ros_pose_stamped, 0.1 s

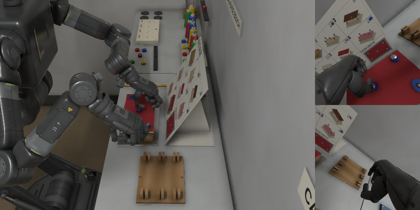R 407 -372 192, 0 0 -100, 100 0 0, 15, tips 18 26 107, 17 68 108, 6 43 74, -10 40 66, -21 39 60. L 438 -38 68, 0 0 -100, -100 -1 0, 12, tips 17 -28 106, 17 -67 108, 7 -43 74, -10 -40 64, -22 -40 57. Base. Camera 525 -1117 862, -4 81 -58, 100 3 -2
right_pose: {position: {x: 0.4071, y: -0.3719, z: 0.1924}, orientation: {x: 0.706, y: 0.708, z: 0.000, w: 0.000}}
right_gripper: {position: 0.0147}
right_thumb: {thumb_x: 0.0175, thumb_y: 0.0259, thumb_z: 0.1068}
right_index: {index_x: 0.0172, index_y: 0.0677, index_z: 0.1078}
right_middle: {middle_x: 0.0060, middle_y: 0.0433, middle_z: 0.0741}
right_ring: {ring_x: -0.0097, ring_y: 0.0400, ring_z: 0.0660}
right_little: {little_x: -0.0210, little_y: 0.0395, little_z: 0.0596}
left_pose: {position: {x: 0.4381, y: -0.0377, z: 0.0679}, orientation: {x: 0.709, y: -0.705, z: 0.001, w: 0.000}}
left_gripper: {position: 0.0120}
left_thumb: {thumb_x: 0.0174, thumb_y: -0.0279, thumb_z: 0.1062}
left_index: {index_x: 0.0173, index_y: -0.0665, index_z: 0.1078}
left_middle: {middle_x: 0.0067, middle_y: -0.0432, middle_z: 0.0736}
left_ring: {ring_x: -0.0102, ring_y: -0.0402, ring_z: 0.0642}
left_little: {little_x: -0.0219, little_y: -0.0396, little_z: 0.0573}
base: {forward: 0.0000, left: 0.0000, turn_left: 0.000}

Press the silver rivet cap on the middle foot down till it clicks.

right_pose: {position: {x: 0.4058, y: -0.3716, z: 0.1931}, orientation: {x: 0.706, y: 0.708, z: 0.000, w: 0.000}}
right_gripper: {position: 0.0148}
right_thumb: {thumb_x: 0.0175, thumb_y: 0.0256, thumb_z: 0.1072}
right_index: {index_x: 0.0172, index_y: 0.0676, index_z: 0.1078}
right_middle: {middle_x: 0.0061, middle_y: 0.0435, middle_z: 0.0737}
right_ring: {ring_x: -0.0098, ring_y: 0.0399, ring_z: 0.0660}
right_little: {little_x: -0.0212, little_y: 0.0395, little_z: 0.0593}
left_pose: {position: {x: 0.4364, y: -0.0351, z: 0.0515}, orientation: {x: 0.709, y: -0.705, z: 0.002, w: -0.001}}
left_thumb: {thumb_x: 0.0177, thumb_y: -0.0275, thumb_z: 0.1067}
left_index: {index_x: 0.0171, index_y: -0.0665, index_z: 0.1077}
left_middle: {middle_x: 0.0067, middle_y: -0.0432, middle_z: 0.0741}
left_ring: {ring_x: -0.0102, ring_y: -0.0403, ring_z: 0.0656}
left_little: {little_x: -0.0209, little_y: -0.0396, little_z: 0.0593}
base: {forward: 0.0000, left: -0.0002, turn_left: 0.000}
